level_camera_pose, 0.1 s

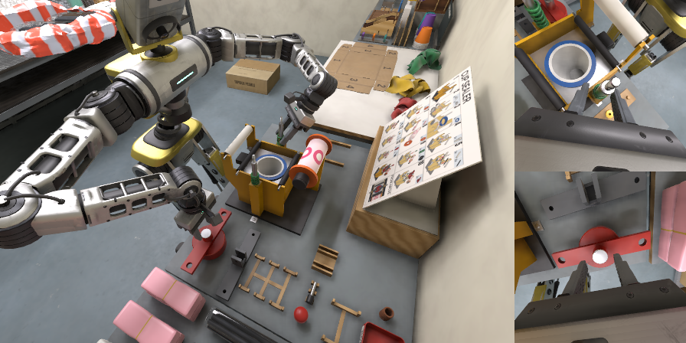R -185 636 358, 0 100 0, -45 0 -89, 48. L 58 544 645, -58 81 -13, -23 0 97, 40. Base. Camera 749, -3 74 67, 100 5 0
R454659339500600500455500411048 L514636411442581487477500597040 B500500500

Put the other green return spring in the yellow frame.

L514636411443581487478500597045
